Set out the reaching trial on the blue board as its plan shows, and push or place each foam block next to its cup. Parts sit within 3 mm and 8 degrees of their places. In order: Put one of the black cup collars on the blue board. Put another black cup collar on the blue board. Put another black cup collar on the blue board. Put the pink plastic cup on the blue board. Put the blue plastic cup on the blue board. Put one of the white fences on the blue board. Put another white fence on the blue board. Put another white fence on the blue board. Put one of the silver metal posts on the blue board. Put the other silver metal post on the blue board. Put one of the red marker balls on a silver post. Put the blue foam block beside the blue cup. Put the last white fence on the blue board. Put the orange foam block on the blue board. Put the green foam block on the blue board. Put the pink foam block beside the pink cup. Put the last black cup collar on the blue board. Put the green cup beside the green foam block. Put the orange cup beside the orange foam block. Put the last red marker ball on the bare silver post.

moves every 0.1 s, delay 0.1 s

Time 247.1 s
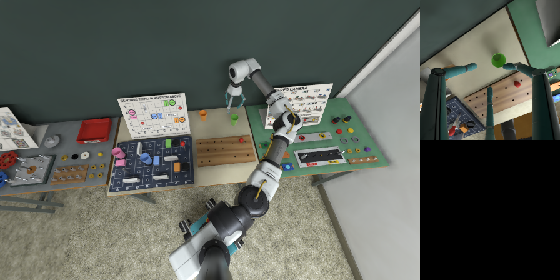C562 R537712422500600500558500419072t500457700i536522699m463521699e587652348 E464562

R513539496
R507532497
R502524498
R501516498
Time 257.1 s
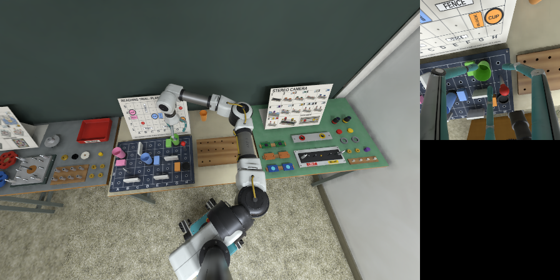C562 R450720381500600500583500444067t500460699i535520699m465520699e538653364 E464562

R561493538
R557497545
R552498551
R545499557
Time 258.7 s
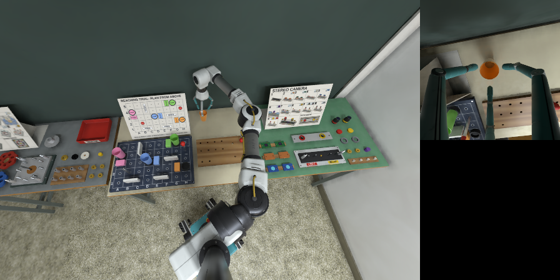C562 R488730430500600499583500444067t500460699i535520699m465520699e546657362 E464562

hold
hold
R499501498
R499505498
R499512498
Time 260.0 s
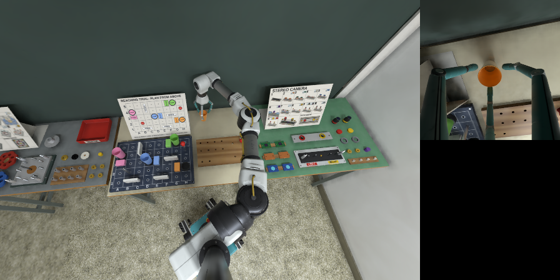C562 R487740430500600500583500444067t500460699i535520699m465520699e546661362 E464562

hold
R500498498t500502500i498499500m502499500
Rt500504500i496497500m504498500
hold
Rt500504500i496497500m504498500
Rt500504500i496498500m504497500
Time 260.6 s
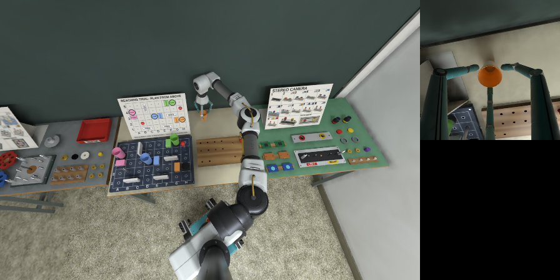C562 R487740430500600500583500444060t500464699i532518699m469518699e546661362 E464562

Rt500504500i496498500m504497500
Rt500504500i496498500m504497500
Rt500504500i496498500m504498500
Rt500500501i498499500m501499500
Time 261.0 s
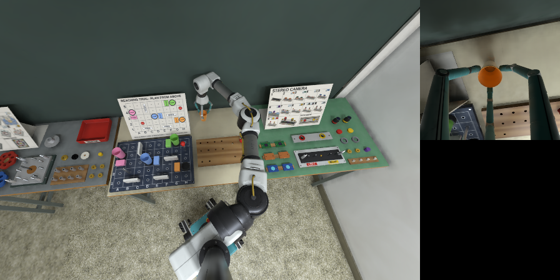C562 R487740430500600500583500444050t500468699i527516700m473515699e546661362 E464562

Rt500504499i493496498m507496498
Rt500509498i488493497m512493497
Rt500511497i486492496m514493496
R500498498
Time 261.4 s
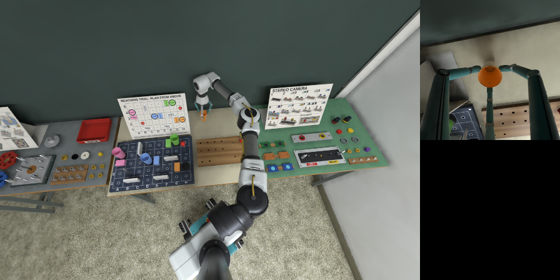C562 R487740430500600500583500444048t500469699i526515699m474515699e546661362 E464562

R500494498i486492496
R500488498t500509498i486491496
R500477498500499500500
R499466497500497500500
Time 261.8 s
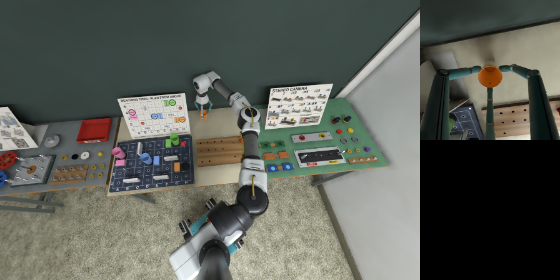C562 R487738430500600500583500444047t500470699i526515699m474515699e546661362 E464562

R498453495500495500500
R496442492500494500500
R493435486500494500500
R489433479500493500500e500471500
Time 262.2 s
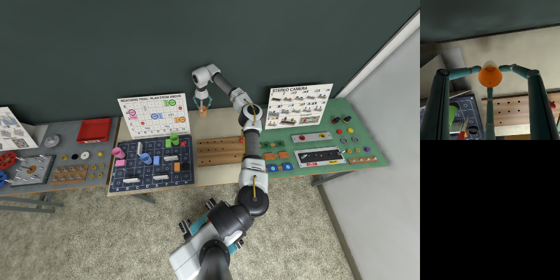C562 R487724429500600500585500448047t500470699i526515699m474515699e547655362 E464562

R484436469500493500500
R479442460500492499500
R476452450500492499500
R473462443499492499500
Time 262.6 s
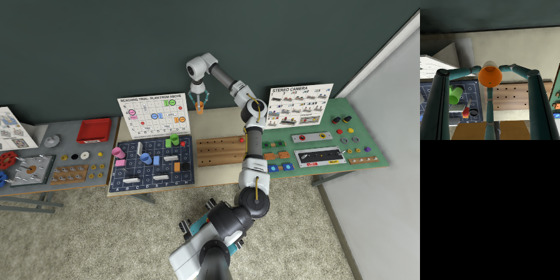C562 R482704420500600500589500455047t500470699i526515699m474515699e549646362 E464562

R473473437499493500500
R474482434499493500500
R475489431499493500500
R476494430499492500500
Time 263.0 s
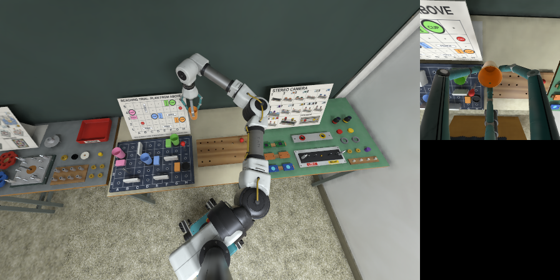C562 R473695400500600500593500463047t500470699i526515699m474515699e550643361 E464562

R478498429499492500500
R481502428499492500500e501501500
R483506428499493500500
R485509427499493500500
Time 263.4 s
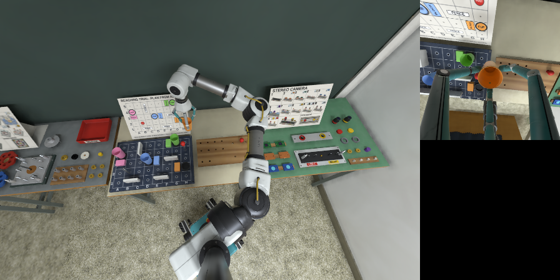C562 R466695378500600501596500471046t500470698i527515699m475514699e551643361 E464562

R487514428499493500500
R489518429499492500500
R492525432499492500500
R494532435499492500500
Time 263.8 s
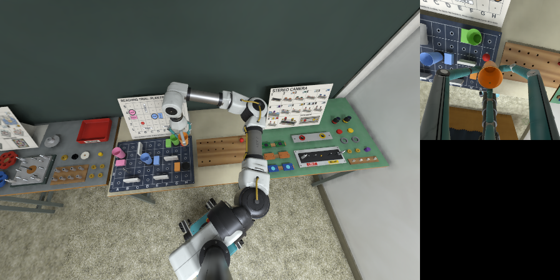C562 R462700356500600500598500479046t500470698i527515699m475514699e548644362 E464562

R496540443499493500500
R497545452499493500500
R499547464499494500500i485493496m513495497
R500546476500494500500e501519501
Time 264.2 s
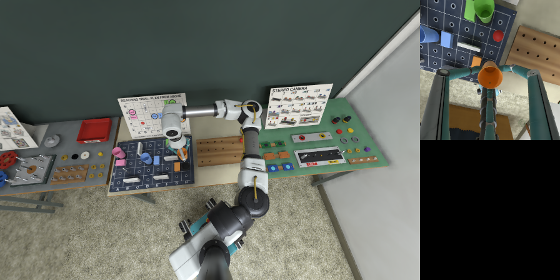C562 R460713339500600500599500487046t500470698i527515699m475514699e545649363 E464562

R500540485
R500533492500496500500
R500524495
R500517497
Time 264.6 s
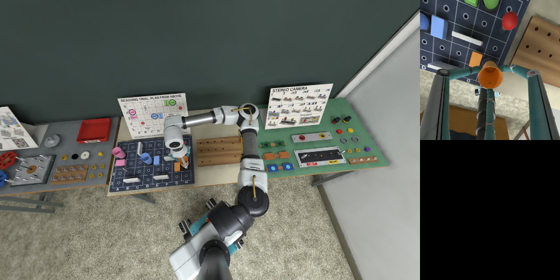C562 R460726334500600500600500492046t500471698i526515699m475514699e543655363 E464562

hold
hold
hold
hold
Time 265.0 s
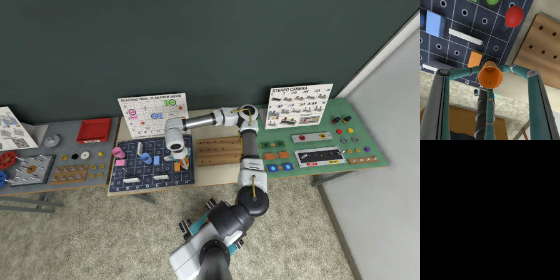C562 R461729334500600500600500493046t500471698i526515699m475514699e543657363 E464562

R499499499
R499501500
R498502500
R499503500
R499503499
R499504499
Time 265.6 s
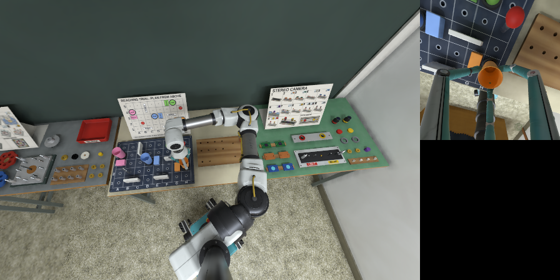C562 R460730334500600500600500493046t500471698i526515699m475514699e543657363 E464562

R499504499
R500505499i485492496m514496497
R500505498
R500505498
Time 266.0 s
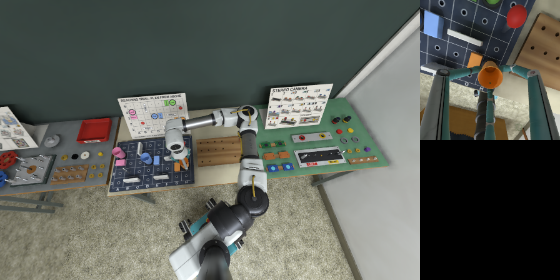C562 R460732334500600500600500493046t500471698i527515699m475515699e543658363 E464562

R500504498
R500503498
R500502499
hold
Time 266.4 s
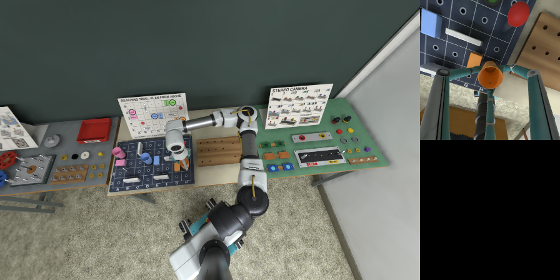C562 R460734334500600500600500493046t500471698i527515699m475515699e543659363 E464562

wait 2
Rt500506499i488495497m510496498
Rt500502499i496498499m503499499
Rt500499500i501500500m499500500
Ri501500500m499501500
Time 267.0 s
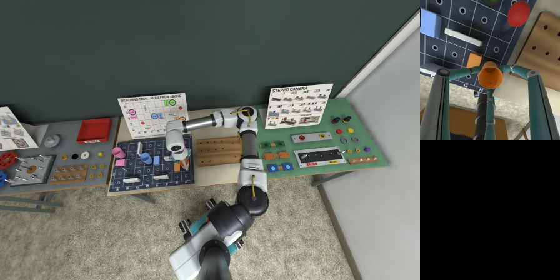C562 R460734334500600500600500493047t500471698i527516699m475515699e543659363 E464562

Rt500498500i501501500m499501500
Rt500497500i502501500m498501500
Rt500494500i505503500m495503500
Rt500493501i506503500m493504500
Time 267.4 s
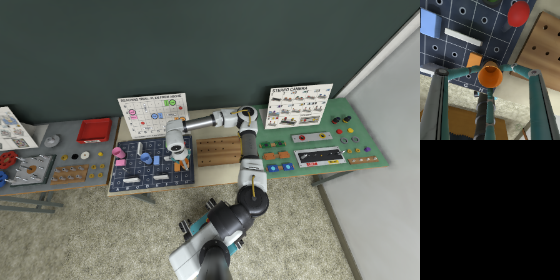C562 R460734334500600500600500493053t500467698i530517699m472517699e543659363 E464562

Rt500494501
hold
Ri501501500m498501500
R500498498
Rm499500501
hold
